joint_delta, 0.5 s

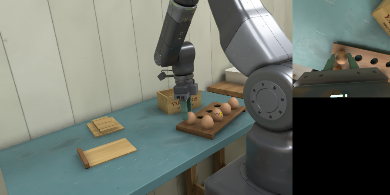R joints 8 41 102 -1 38 -35, 463 -124 60, -2 -1 -100, 48 -88 0, 40. Torso joints 515. Base. Camera -143 460 405, 79 -53 -30, -59 -80 -11

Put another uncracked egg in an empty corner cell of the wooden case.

R500453492501555498498 B500500500
